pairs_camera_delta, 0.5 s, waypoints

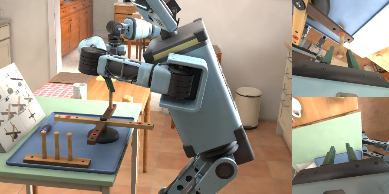R -164 -152 2155, -4 95 31, 99 7 -9, 35. L -162 -41 1928, 28 87 40, -32 -31 90, 40. Base. Camera 759, 4 -95 -32

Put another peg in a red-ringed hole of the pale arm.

R: position x=+0 y=+1 z=+0 | L: position x=-22 y=-33 z=-59 rotation rx=+0.3 ry=+0.0 rz=-0.1 | base forward=+0 left=+0 turn_left=+0.0
